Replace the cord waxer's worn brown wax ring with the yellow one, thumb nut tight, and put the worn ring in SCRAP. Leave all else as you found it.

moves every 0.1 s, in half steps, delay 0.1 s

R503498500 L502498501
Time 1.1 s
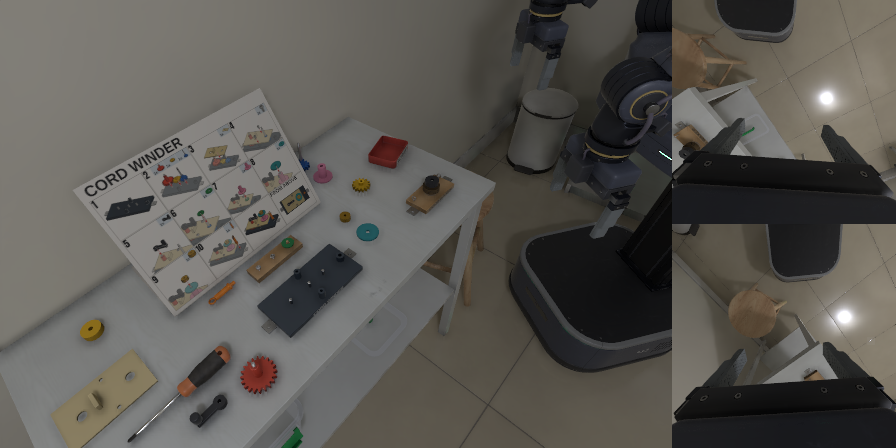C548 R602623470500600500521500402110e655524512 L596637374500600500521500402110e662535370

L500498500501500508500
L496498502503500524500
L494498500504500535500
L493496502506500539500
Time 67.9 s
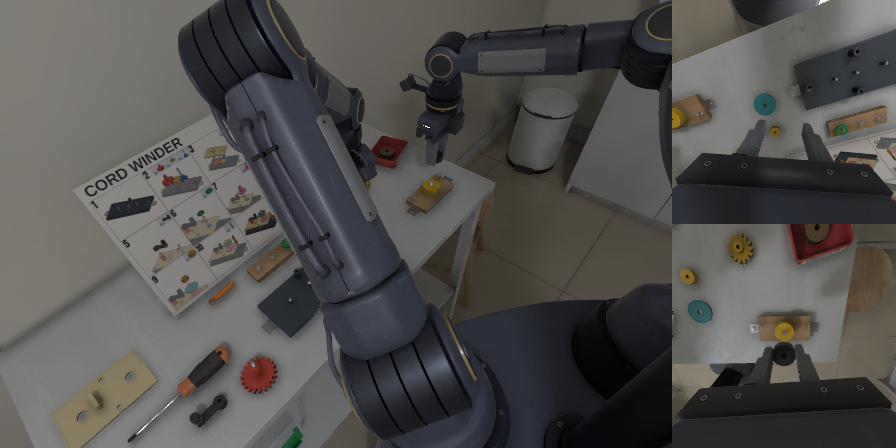C548 R544647428500600500563500578031e611572390 L493648396500600500408500460052e476539337

R501500498 L501498498
hold
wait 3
L503500500
hold
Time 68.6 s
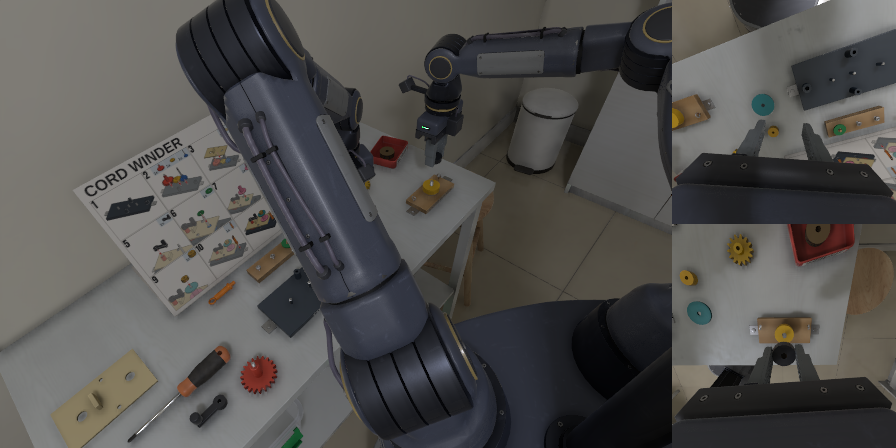C548 R544647428500600500562500578031e611572390 L493648396500600500408500460052e476539338

hold
hold
R501516498
R501534498
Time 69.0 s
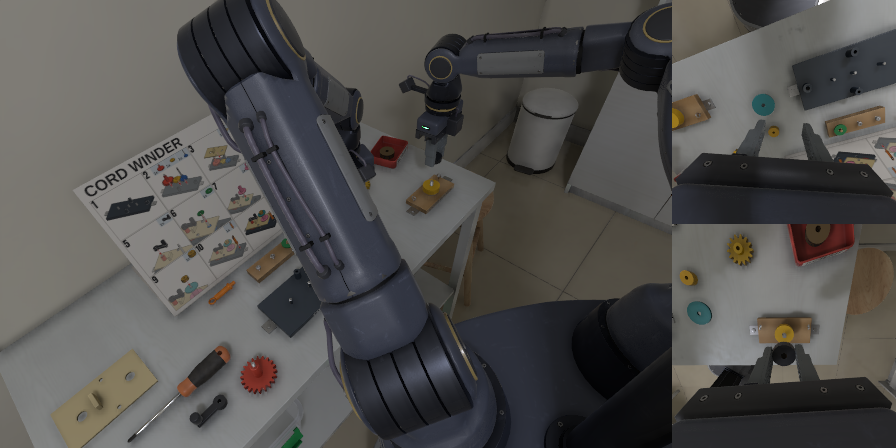C548 R544648429499600500562500578031e611572391 L493648396500600500408500460052e476540338

R501550498
R501552498e495534512
R501544498e496532510
R501532498
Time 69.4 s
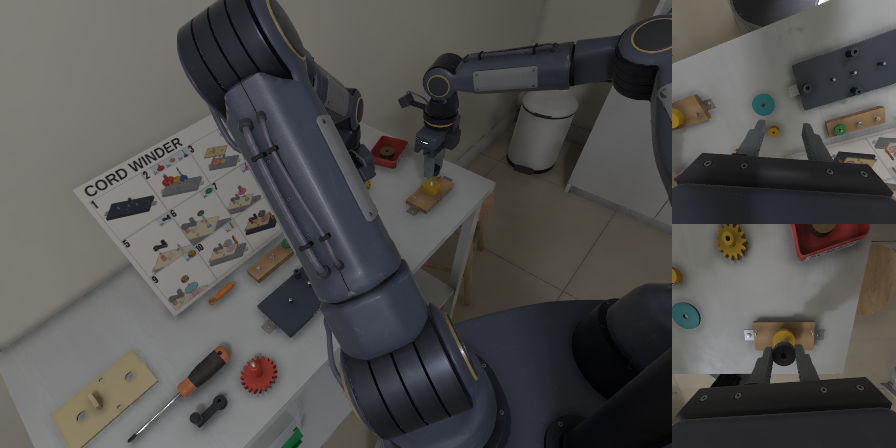C548 R544658429500600500562501578031e610578392 L493649396500600500408500460052e476540338

R501520498
R501514498
R501510498
R501510498
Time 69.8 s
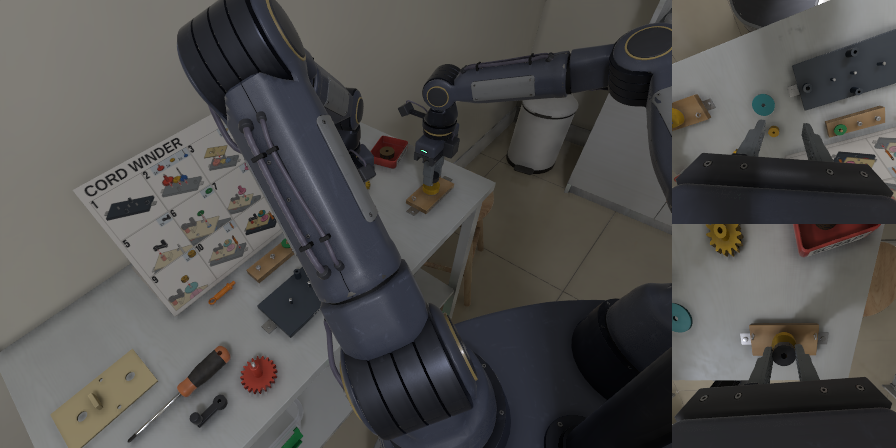C548 R544662429500600500562500578031e610580393 L493649396500600500408500460052e476540338

R501510498
R501510498500506500500
R501506498500536500500
R501502498500572500500
